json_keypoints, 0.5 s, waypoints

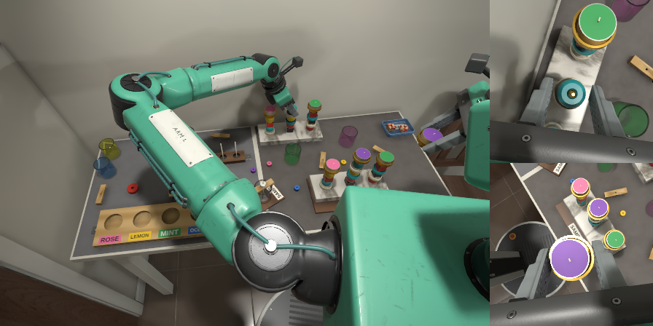R 369 -54 338, 7 49 -87, 99 -13 0, 46. L 649 226 137, 19 -46 -87, -92 -39 0, 41. Base. Camera -59 250 788, 57 13 -81, 15 -99 -4
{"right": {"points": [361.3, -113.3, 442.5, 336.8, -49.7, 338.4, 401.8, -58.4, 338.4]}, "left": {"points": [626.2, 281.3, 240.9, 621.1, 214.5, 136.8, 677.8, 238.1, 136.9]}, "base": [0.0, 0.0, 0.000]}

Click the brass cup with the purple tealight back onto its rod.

{"right": {"points": [439.6, -45.7, 400.5, 421.5, 17.0, 296.4, 473.6, 10.0, 296.5]}, "left": {"points": [595.4, 314.4, 314.7, 590.3, 247.5, 210.5, 647.0, 271.2, 210.7]}, "base": [0.0, -0.1, 0.000]}
